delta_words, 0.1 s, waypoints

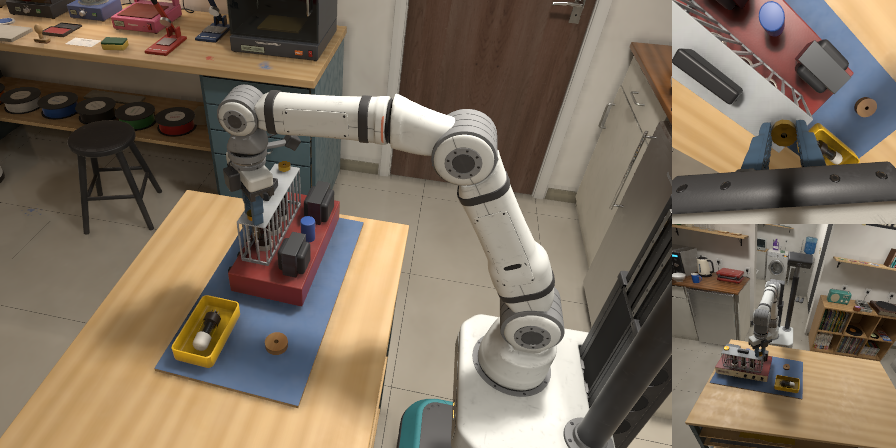R -148 647 790, 0 100 0, 51 0 -86, 26. Base. Camera 1698, 1 65 76, 100 -2 0

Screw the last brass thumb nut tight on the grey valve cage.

R left 1 cw 29 open 10 B501500500
